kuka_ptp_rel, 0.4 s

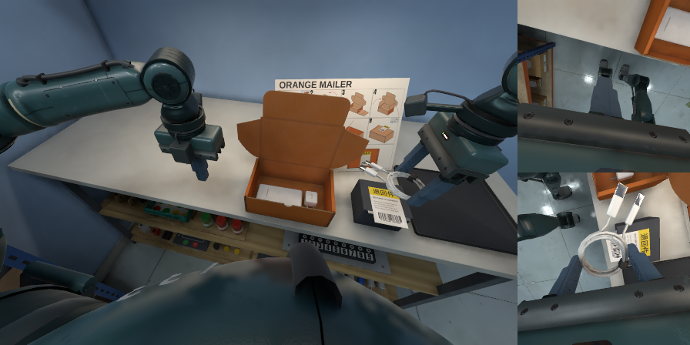R joints 113 59 -103 117 108 -84 -33, 392 -215 225, -1 14 -99, 100 0 -1, 69. L joints 88 55 -79 126 94 -98 70, 359 199 190, 0 0 -100, -1 -100 0, 0. Torso joints 431. Base. Camera 107 17 508, 66 14 -74, 21 -98 0

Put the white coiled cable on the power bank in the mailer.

R: PTP_REL {A1 -3.47, A2 -18.33, A3 0.68, A4 -6.57, A5 -0.85, A6 6.04, A7 10.60}
R: GRIP(58.8)
L: GRIP(0.4)
